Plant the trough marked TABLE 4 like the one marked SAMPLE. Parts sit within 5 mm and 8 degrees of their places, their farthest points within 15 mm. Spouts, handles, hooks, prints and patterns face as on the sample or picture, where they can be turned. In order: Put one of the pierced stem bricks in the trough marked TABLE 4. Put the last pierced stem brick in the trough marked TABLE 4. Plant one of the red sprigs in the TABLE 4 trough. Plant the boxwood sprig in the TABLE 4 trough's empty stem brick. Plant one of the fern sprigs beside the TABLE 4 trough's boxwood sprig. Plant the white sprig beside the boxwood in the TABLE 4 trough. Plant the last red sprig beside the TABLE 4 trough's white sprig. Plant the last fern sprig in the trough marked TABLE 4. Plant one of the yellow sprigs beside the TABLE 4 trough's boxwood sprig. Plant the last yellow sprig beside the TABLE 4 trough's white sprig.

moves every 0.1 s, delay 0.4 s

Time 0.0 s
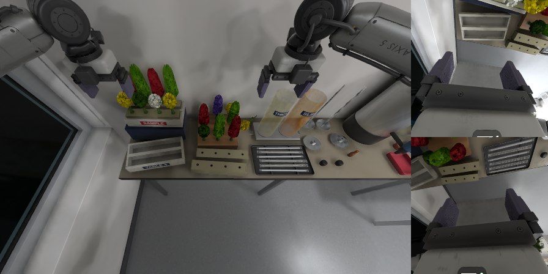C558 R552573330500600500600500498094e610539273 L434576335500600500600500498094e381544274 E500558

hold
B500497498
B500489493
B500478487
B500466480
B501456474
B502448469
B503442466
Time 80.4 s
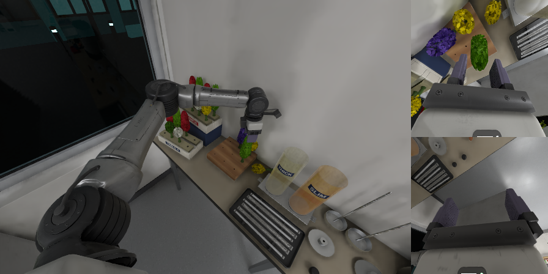C545 R608576221500600500539500408094e580543145 L551619367509600500495501400047e466568365 E566545

L500508500
L500504500
L500501500500499500492
hold
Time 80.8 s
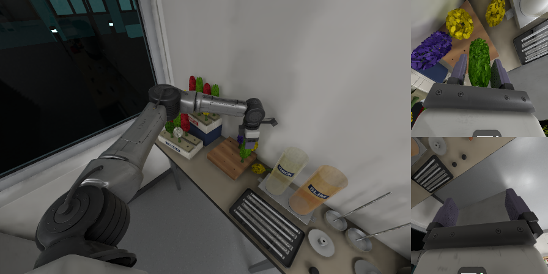C545 R608576221500600500539500408094e580543145 L551629366509600500495500400047e466572365 E566545

L500501500500500500500
L500501500500501500492
hold
hold
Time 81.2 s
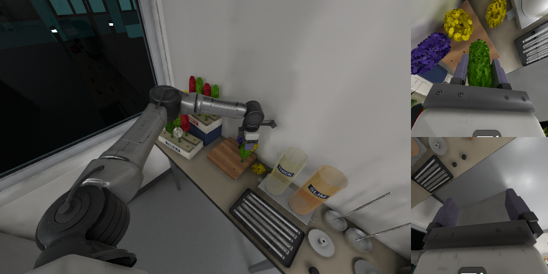C545 R608576221500600500539500408094e580543145 L551631366509600500496500400040e467573365 E566545

L500501500500500500492
hold
hold
L500493499
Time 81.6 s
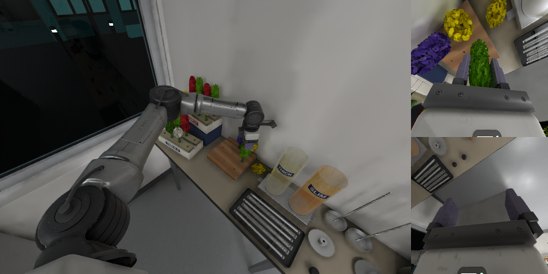C545 R608576221500600500539500408094e580543145 L551631366509600500495500400036e467573365 E566545

L500484499500499500492
L500476500e498489500
L499474501499500500492e497489500
L495479503e494490500
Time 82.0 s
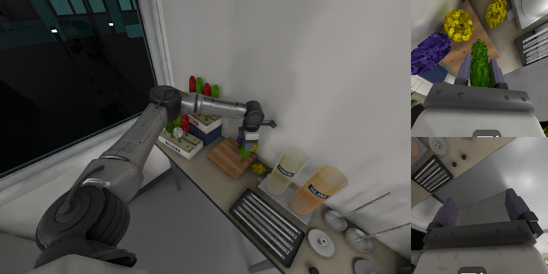C545 R608576221500600500539500408094e580543145 L551631366509600500495500400032e467573365 E566545

L490486505500501500500e488494501
L478489510
L468489516500501500500
L460491522500502500500
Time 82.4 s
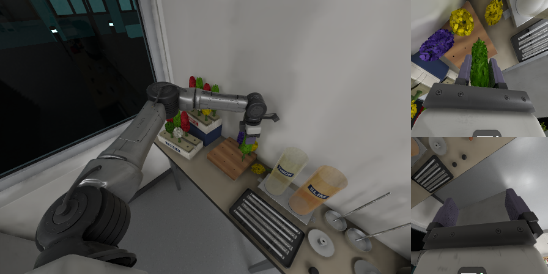C544 R608576221500600500539500408094e580543145 L551621367509600499496500400031e466569365 E566545

L456490524500502500500
L454491524500502500500
L454492524500502501500
L455494524500502501500
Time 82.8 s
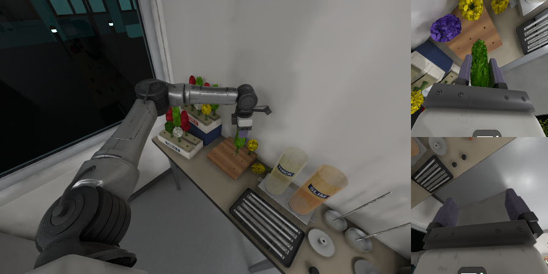C545 R608576221500600500539500408094e580543145 L541616372509600499495500400031e457567366 E566545

L455496524500502500500
L454498524500502500500
L454500524500502500500
L454502524500502500500
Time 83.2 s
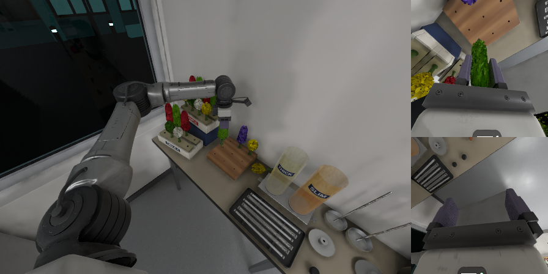C545 R608576221500600500539500408094e580543145 L522613383509600499491500400031e440569366 E566545

L456502523
L463503519500501501500
L472504514
L484506509501501500500
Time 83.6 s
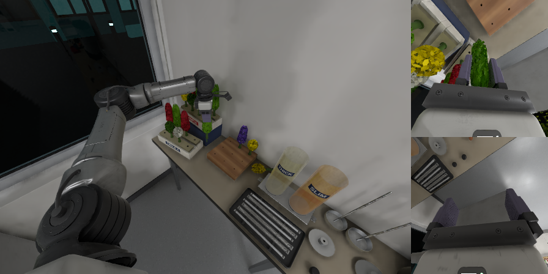C545 R608576221500600500539500408094e580543145 L502612394509600499488500401031e425572364 E566545

L494507504
L499506501
hold
hold
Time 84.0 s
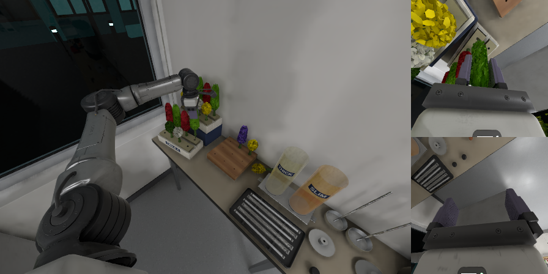C545 R608576221500600500539500408094e580543145 L488613401509600499487500401031e415574361 E566545

hold
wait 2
L501499499
hold
hold
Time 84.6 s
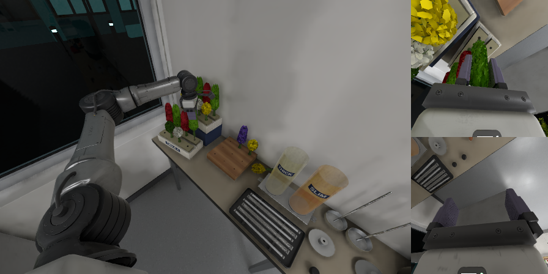C545 R608576221500600500539500408094e580543145 L487615402509600499486501401031e413575360 E566545

hold
L500503501e500494500
L500506501
L500509500
L500511500
L499513499
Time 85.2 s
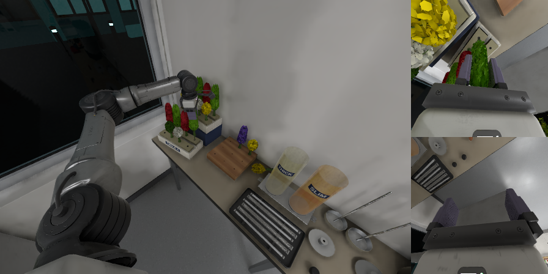C545 R608576221500600500539500408094e580543145 L488615402509600499486501401031e414575360 E566545

L499518498
L499518499
L499520499
L499520499
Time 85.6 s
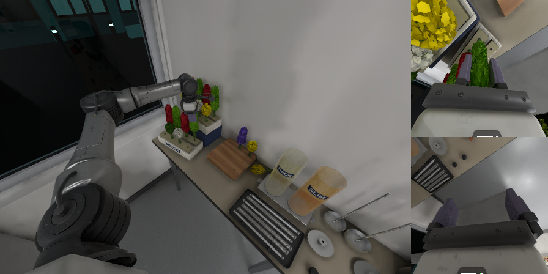C544 R608578221500600500539500408094e580543145 L488619402509600499486501401031e414575360 E566545

L499519498
L499514498
hold
hold
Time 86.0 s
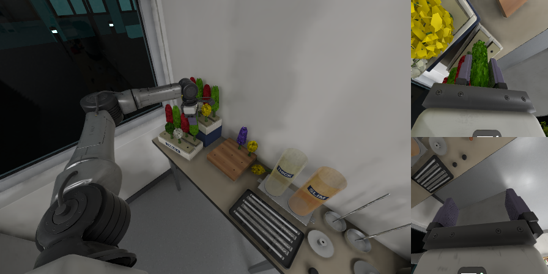C544 R608578221500600500539500408094e580543145 L488624402509600499486500401030e414575360 E566545

L499505498500500501516
L499500498
L499499498
hold
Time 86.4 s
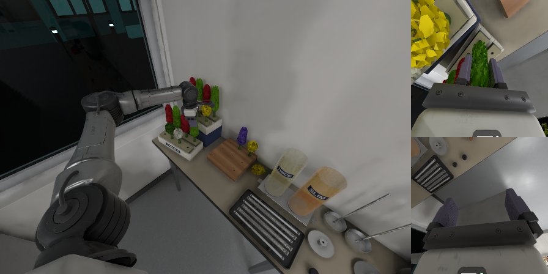C544 R608578221500600500539500408094e580543145 L488627402509600499486500401030e414575360 E566545

hold
hold
hold
hold
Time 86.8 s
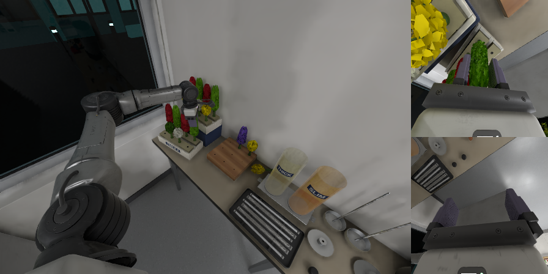C545 R608578221500600500539500408094e580543145 L488627402509600499486501401040e414575360 E566545

L500491500
L500480500
L500465501
L500457500500499500513
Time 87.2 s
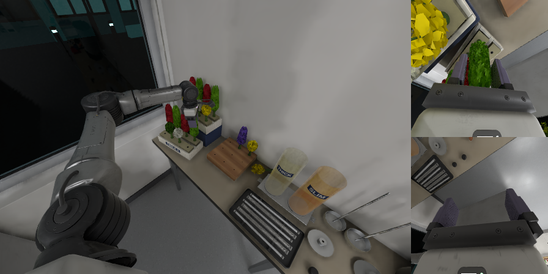C545 R608578221500600500539500408094e580543145 L488626402509600499486500401046e414575360 E566545

L504464498500493499500
L510477495500486499500
L522487488501482499500
L533492482501481498500
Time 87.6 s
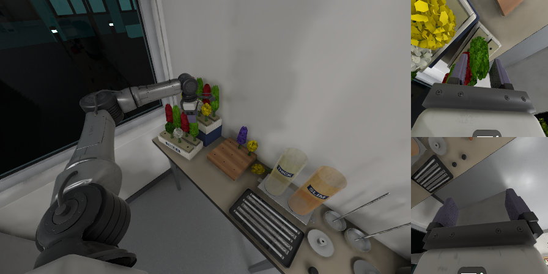C545 R608578221500600500539500408094e580543145 L488616402509600499486500401046e414574360 E566545

L542498478501481498500
L545503478501481499500
L546509478501481499500
L544512479501480498500
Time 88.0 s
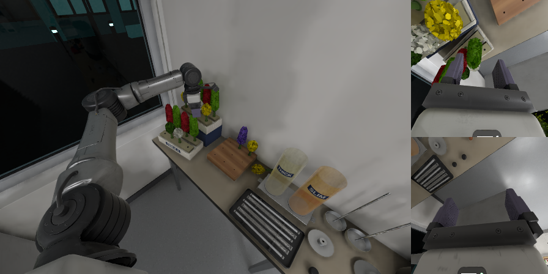C545 R608578221500600500539500408094e580543145 L494606398510599502507501400059e416573361 E566545

Re500500500 L542515480501480498500e531495506
L541515479501481498500
L540514479501481498500
L539515479501481498500
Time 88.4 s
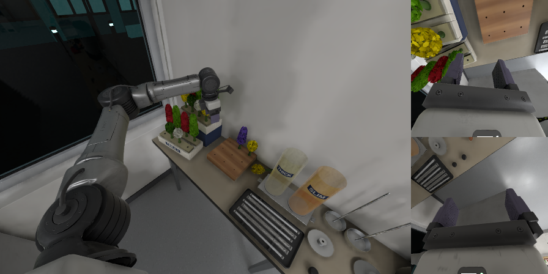C545 R608578221500600500539500408094e580543145 L513608388511599507535503406059e427572364 E566545

L539515479501481498500
L539516480501481498500
L538516483501480498500
L538517487501480498500e541500496
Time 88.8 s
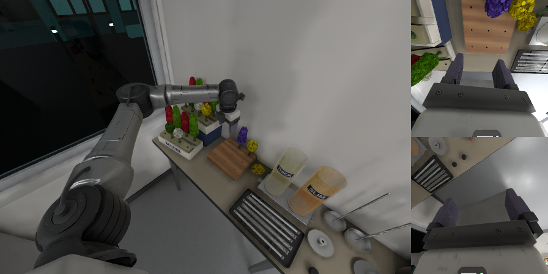C545 R608578221500600500539500408094e580543145 L530615379511599511560503420059e441570366 E566545

L536519496501481498500
L534520505501482498500
L529521514501483498500
L524520518500485499500
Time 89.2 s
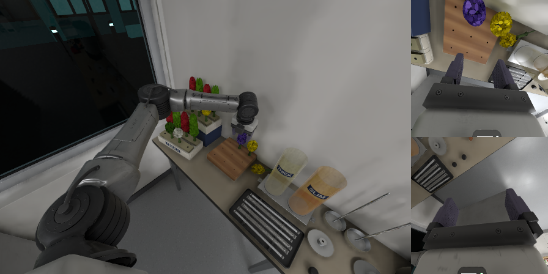C545 R608578221500600500539500408094e580543145 L546622371509598516580502440059e458571366 E566545

L515517516500490499500
L508513509501495499500
L502507504
hold
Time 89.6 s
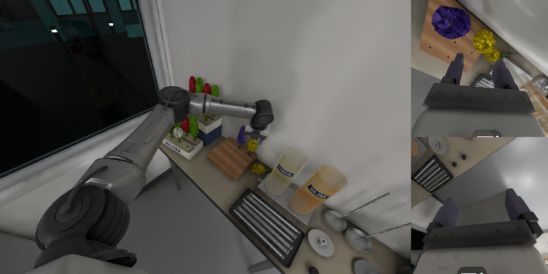C545 R608577221500600500539500408094e580543145 L560629374507598519593501463059e474573363 E566545

L500500501500500500500
hold
L500501500
L500507500
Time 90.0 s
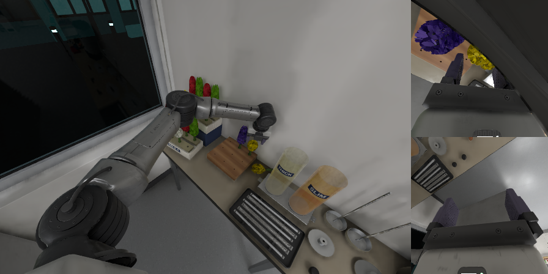C545 R608577221500600500539500408094e580543145 L563634377506598520595500470059e480576361 E566545

L500514500
L500522500
L500528500
L500527500e504510498
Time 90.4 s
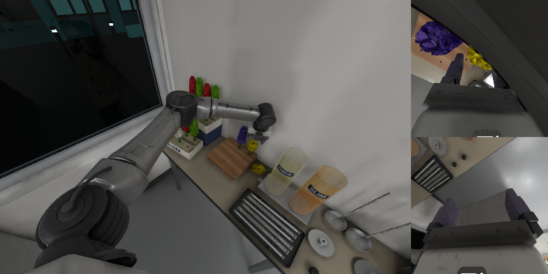C545 R608577221500600500539500408094e580543145 L563634377506598520595500470059e480576361 E566545

L499523499e503507498
L500517500e502505498
L500514500500500500492
L500508500
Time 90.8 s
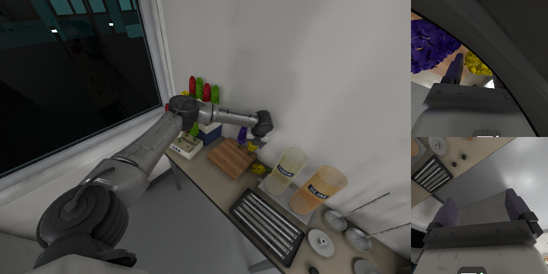C545 R608577221500600500539500408094e580543145 L563644377506598520595500470059e481580361 E566545

L500504500
hold
hold
L500499500500500500492
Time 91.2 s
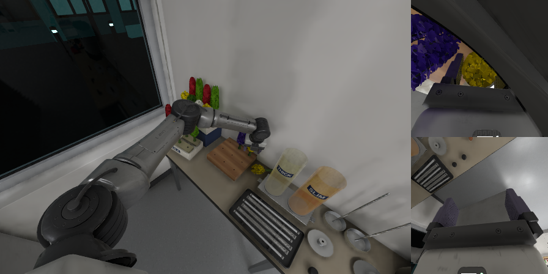C545 R608578221500600500539500408094e580543145 L563652377506598520595500470059e482583360 E566545

hold
hold
L500500500500500500492
hold
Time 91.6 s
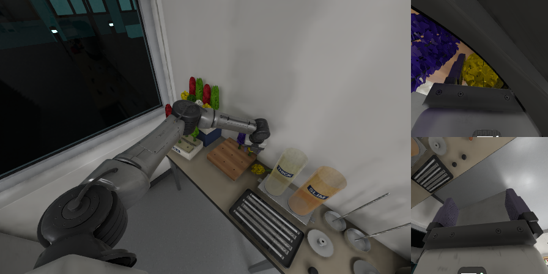C545 R608578221500600500539500408094e580543145 L563653377506598520595500470052e483584359 E566545

L500500500500500500492
hold
L500499500
L500492500500500500492
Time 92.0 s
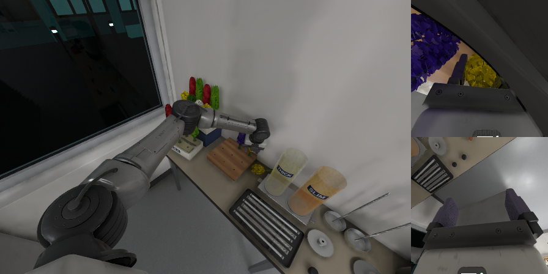C545 R608578221500600500539500408094e580543145 L563653377506598520595500470045e483584360 E566545

L500483500
L500476500
L499475500
L495479498500501500492
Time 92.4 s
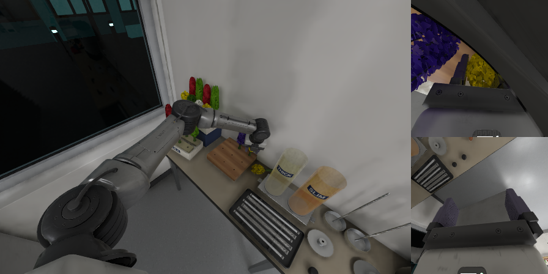C545 R608578221500600500539500408094e580543145 L563652377506598520595500470041e483584360 E566545

L488484495500503500500
L477484490500506500500
L467482487500508500500e463489510
L458482489499510500500e453488510
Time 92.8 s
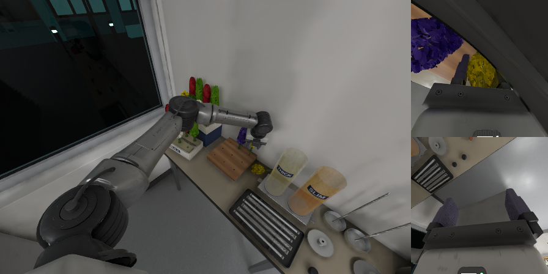C545 R608578221500600500539500408094e580543145 L563643377506598520595500470039e481580361 E566545

L452484493499512500500
L448488499499512501500
L447491503500511501500
L448493506500511500500
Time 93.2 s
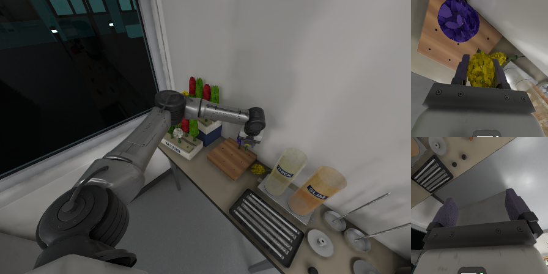C545 R608578221500600500539500408094e580543145 L552635373509598520592500461039e470576364 E566545

L448493508500512500500
L448494509499512500500
L448493509499511501500
L448492509500511501500
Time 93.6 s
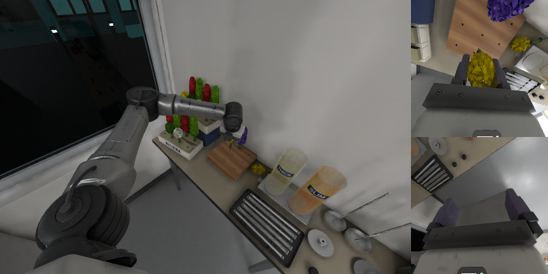C545 R608577221500600500539500408094e580543145 L530630373512598518584500446039e447574367 E566545

L449491509500511500500
L449491508500511500500
L448491509500511500500e455505475
L448492509500512500500e458508474
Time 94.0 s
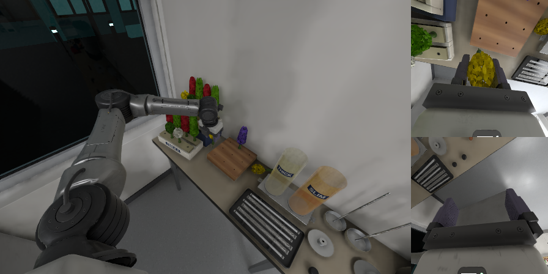C545 R608577221500600500539500408094e580543145 L508627377514598515573500432039e423575363 E566545

L449492510500512500500
L449493511500512501500
L449494512500511501500
L449495514500511500500e471506473
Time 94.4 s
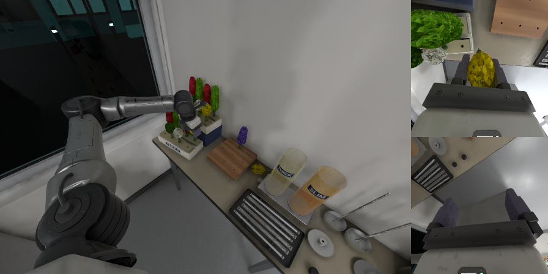C545 R608577221500600500539500408094e580543145 L486623382517598513561500421039e402575355 E566545

L450496516500512500500e476506476
L453499521500513500500e484503483
L458501528501513501500e492502491
L468504536501512500500e503502503
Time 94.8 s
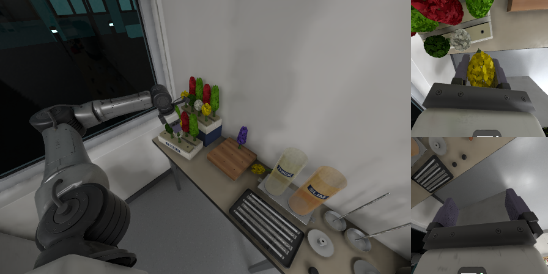C545 R608577221500600500539500408094e580543145 L464620387519598510547500412039e386577344 E566545

L478509540500512500500e512501513
L487515542500511501500
L492520540501509501500
L496527530501507500500
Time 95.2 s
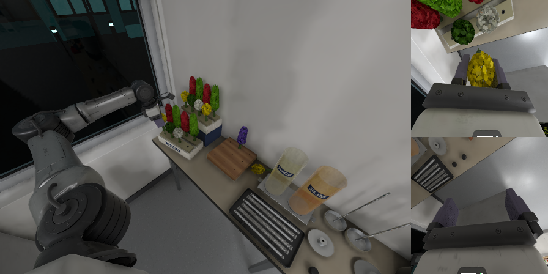C545 R608577221500600500539500408094e580543145 L446620397520598506530500404039e379579336 E566545

L498530519501504500500
L499526509
L501518503
L501509501
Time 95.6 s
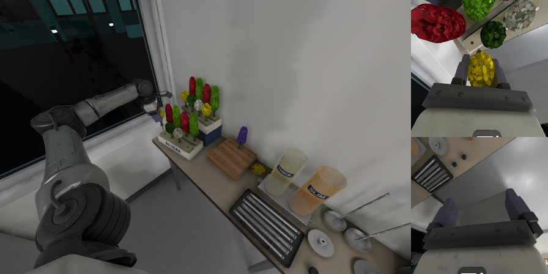C544 R608577221500600500539500408094e580543145 L440627414521598503515499401039e386579343 E566545

L500503500
hold
hold
L500503500
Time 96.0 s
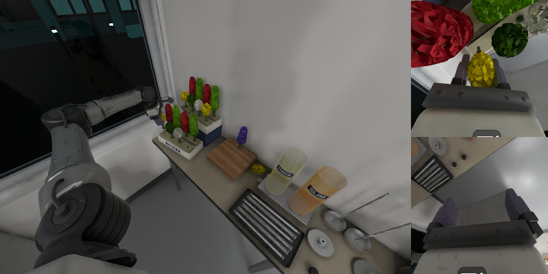C545 R608577221500600500539500408094e580543145 L440636418521598503513500401039e390580346 E566545

L500506500
L500508500
L500509500
L500512500
L500515500e502505501
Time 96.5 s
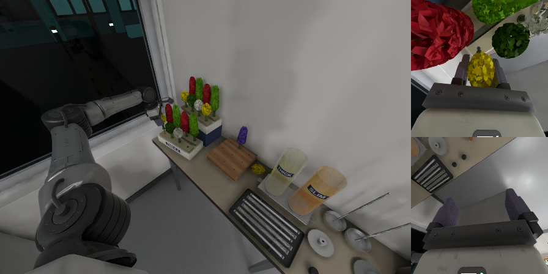C545 R608577221500600500539500408094e580543145 L440637418521598503513500401039e390580346 E566545

L501518500
L500519499
L500519499
L499518499
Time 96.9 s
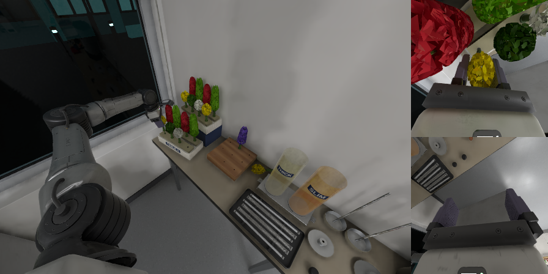C544 R608578221500600500539500408094e580543145 L440640418521598502513500401038e391580347 E566545

L499513499
hold
hold
L499504498501500501521
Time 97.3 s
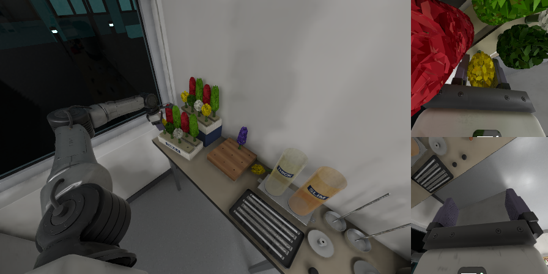C544 R608578221500600500539500408094e580543145 L440646418522598502513500401038e391581347 E566545

L499500498
L499499499
hold
hold
hold
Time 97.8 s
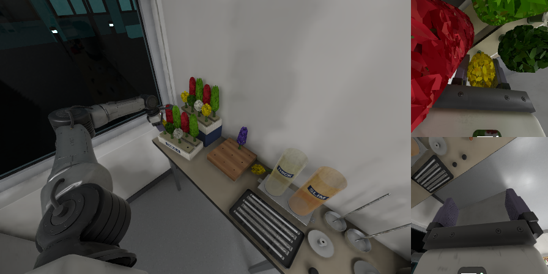C544 R608578221500600500539500408094e580543145 L440647418522598503513500401038e392581347 E566545

hold
hold
L500492500
L500481500
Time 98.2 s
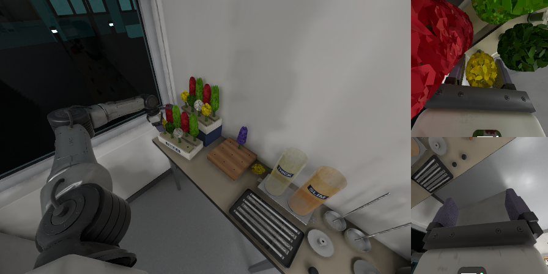C545 R608578221500600500539500408094e580543145 L440647418521598503513500401057e391581347 E566545

L500470500
L500465500
L501469499
L503478497e498500499
